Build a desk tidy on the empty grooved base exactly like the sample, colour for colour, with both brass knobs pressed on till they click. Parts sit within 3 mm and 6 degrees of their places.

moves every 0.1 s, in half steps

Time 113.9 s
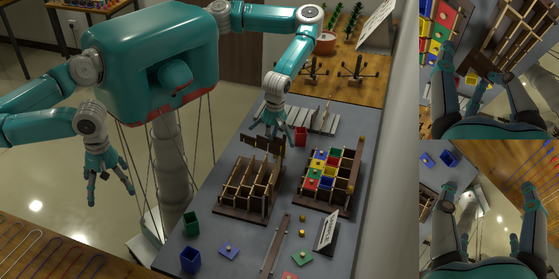C538 R424677434500600500409500543126t500427623i572500623m500572623r428500623e353633440 L543706512498600502442501419000t500505622i576500622m500494623r415500617e577631568

L453516427500462500500e465520422
L469512453500474500500
L483508475499486499500
L493502490
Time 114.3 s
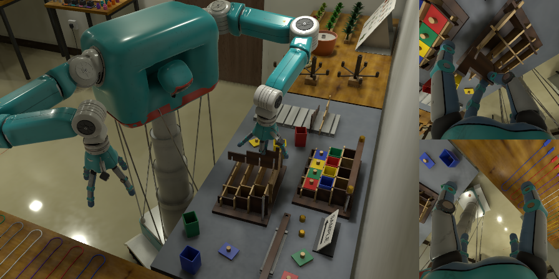C538 R424677434500600500409500542126t500427623i572500623m500572623r428500623e353634440 L534710499498600503463502407000t500505622i576500622m500494623r415500617e571634556

hold
L499498501
L499498501500500500500t500473477m500538458
hold
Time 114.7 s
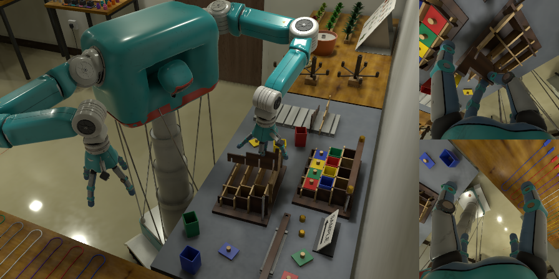C538 R424677434500600500409500543126t500427623i572500623m500572623r428500623e353634440 L534711498498600502465501407000t500505622i576500622m500494623r415500617e571635555

L499500501503500500500
L497504500503502500500
L497512500504502499500
L497522500503502497500
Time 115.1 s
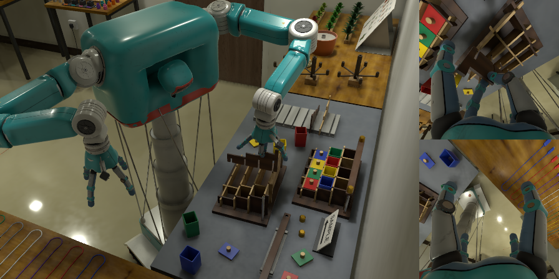C538 R424677434500600500409500543126t500427623i572500623m500572623r428500623e353634440 L534712497499600504464504407000t500505622i576500622m500494623r415500617e570636554

L499530501503502497500
L499534501
L499536501
L499534501
